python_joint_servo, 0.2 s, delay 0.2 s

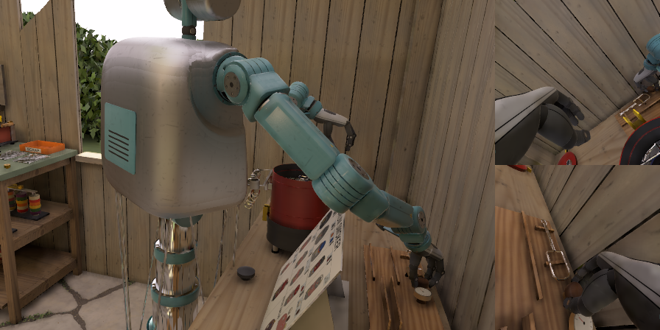R joints 11 55 -27 71 38 -32 34, 438 -532 839, 0 0 -100, 94 -34 0, 26, tips 15 25 125, 21 66 125, 3 66 125. L joints 70 -2 -75 84 34 -56 38, 490 -188 1126, 22 -22 -95, -63 71 -31, 21, tips 15 -29 125, 21 -64 125, 4 -65 125. Torso joints 439. Base. Camera -555 -914 1401, 64 72 -27, 76 -65 6
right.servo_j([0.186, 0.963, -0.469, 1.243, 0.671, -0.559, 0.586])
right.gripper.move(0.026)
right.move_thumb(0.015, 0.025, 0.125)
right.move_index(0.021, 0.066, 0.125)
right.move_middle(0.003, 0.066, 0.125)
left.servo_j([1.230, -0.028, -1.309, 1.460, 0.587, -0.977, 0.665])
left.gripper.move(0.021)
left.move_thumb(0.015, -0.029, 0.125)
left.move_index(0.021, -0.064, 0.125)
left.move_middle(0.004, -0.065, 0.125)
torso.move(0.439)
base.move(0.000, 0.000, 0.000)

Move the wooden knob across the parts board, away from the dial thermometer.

right.servo_j([0.149, 1.054, -0.459, 1.381, 0.733, -0.593, 0.568])
right.gripper.move(0.011)
right.move_thumb(0.016, 0.039, 0.121)
right.move_index(0.021, 0.057, 0.123)
right.move_middle(0.004, 0.060, 0.124)
left.move_thumb(0.015, -0.029, 0.124)
